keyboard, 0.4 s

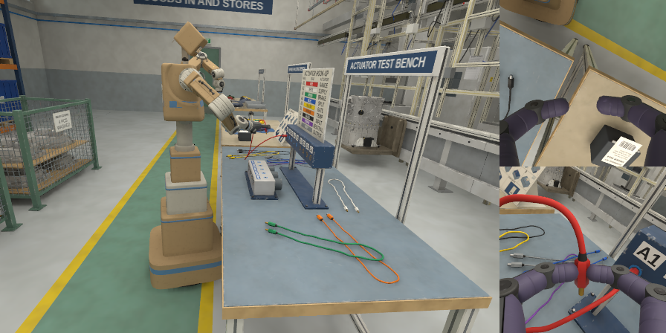R 117 299 1619, 71 21 67, 70 -34 -63, 7, tips 0 -12 130, 0 11 130. L -224 310 2140, 0 100 0, -58 0 82, 25, tips 0 21 130, 0 -21 130. Base. Camera 550, 2 32 95, 100 -5 0

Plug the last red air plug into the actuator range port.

R> d24 r26 s17 i17 e3 j7 x7 L> x1
